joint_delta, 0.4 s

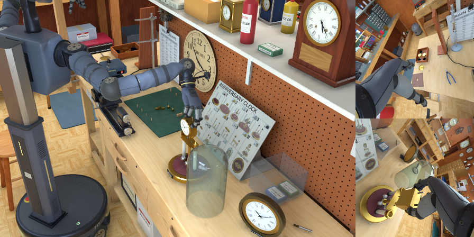R joints 98 119 -85 78 43 -105 68, 59 -810 263, -20 14 -97, -56 -83 0, 50, tips 13 14 124, 24 79 126, 7 79 125, -10 43 56, -22 42 50. L joints 109 43 -71 102 78 -98 56, 540 175 456, 0 0 -100, -100 0 0, 96, tips 15 12 123, 21 -106 124, 4 -106 125, -13 -107 122, -28 -104 102. Torso joints 719. Base. Camera -1114 -1381 1111, 74 40 -54, 48 -88 0

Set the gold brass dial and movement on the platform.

R523504468504494511509485t504535491i498482497m499481495r500500500l500500500 L500501501500501500499500 B500500500
